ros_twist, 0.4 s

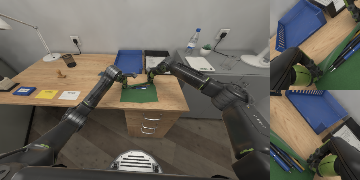R 626 -85 768, -1 4 -100, 91 41 0, 0, tips 17 41 125, 27 49 125, 6 48 125, -10 43 56, -22 42 51. L 565 101 758, 0 -4 -100, -100 4 0, 0, tips 15 -42 125, 25 -46 124, 6 -48 125, -10 -43 56, -22 -42 50. Base. Camera 102 4 1230, 67 3 -74, 5 -100 0

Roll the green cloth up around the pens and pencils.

right_twist: {linear: {x: -0.081, y: -0.038, z: 0.003}, angular: {x: 0.01, y: 0.02, z: -0.61}}
right_gripper: {position: 0.000}
right_thumb: {thumb_x: 0.000, thumb_y: 0.000, thumb_z: 0.000}
right_index: {index_x: 0.000, index_y: 0.000, index_z: 0.000}
right_middle: {middle_x: 0.000, middle_y: 0.000, middle_z: 0.000}
right_ring: {ring_x: 0.000, ring_y: 0.000, ring_z: 0.000}
right_little: {little_x: 0.000, little_y: 0.000, little_z: 0.000}
left_twist: {linear: {x: -0.001, y: 0.000, z: 0.011}, angular: {x: 0.00, y: 0.00, z: 0.00}}
left_gripper: {position: 0.000}
left_thumb: {thumb_x: 0.000, thumb_y: 0.000, thumb_z: 0.000}
left_index: {index_x: 0.000, index_y: 0.000, index_z: 0.000}
left_middle: {middle_x: 0.000, middle_y: 0.000, middle_z: 0.000}
left_ring: {ring_x: 0.000, ring_y: 0.000, ring_z: 0.000}
left_little: {little_x: 0.000, little_y: 0.000, little_z: 0.000}
cmd_vel: {linear: {x: 0.000, y: 0.000}, angular: {z: 0.000}}
